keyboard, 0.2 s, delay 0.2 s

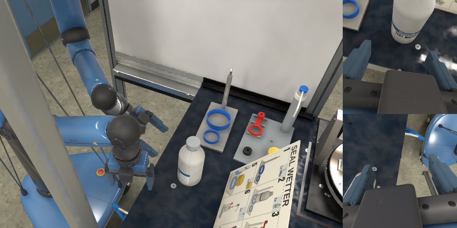R -97 747 420, -1 100 0, -100 -1 10, 94. L -29 780 590, 72 65 -23, -30 0 -95, 94. Base. Camera 915, 1 74 67, 100 -2 0

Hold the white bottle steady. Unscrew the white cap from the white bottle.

R> d38 r18 w23 e14 L> d7 f11 s3 k2 e2 l6
